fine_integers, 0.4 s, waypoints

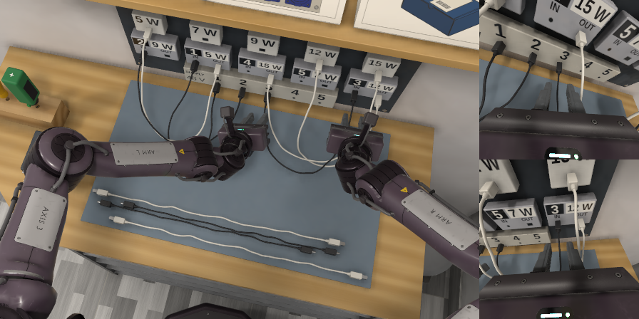R 669 -227 207, 82 0 -57, 0 -100 0, 27. L 671 -7 121, 82 -20 -54, 0 -94 34, 27. Base. Camera 149 -68 1202, 35 7 -93, 21 -98 0
66937,-22681,20722,-27838,-53,-14556,2676,67081,-671,12055,25063,2324,12968,2676,0,0,0

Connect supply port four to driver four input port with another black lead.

58590,-22817,20595,-28151,1117,-14697,2677,58640,2124,13147,25522,3279,13198,2676,-24,1,-1
